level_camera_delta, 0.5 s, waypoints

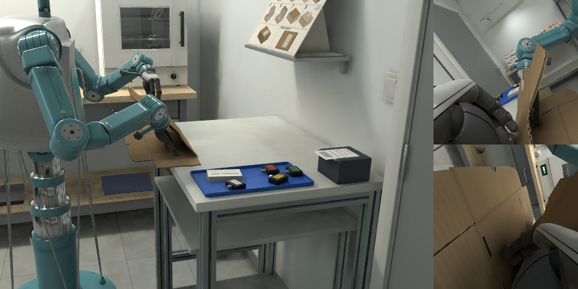R -147 504 1526, 46 87 18, -30 -4 95, 74, tips 13 3 124, 21 93 125, 4 92 126. L -238 388 1734, 11 89 -44, -52 43 74, 0, tips 12 -43 122, 21 -56 125, 4 -56 125. Base. Camera 1442, 0 30 95, 100 -1 0

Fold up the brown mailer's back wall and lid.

R497515500495501505506t510495501i508502501m500502500 L540489499493497514555t512545501i500480500m500481500 B500500500
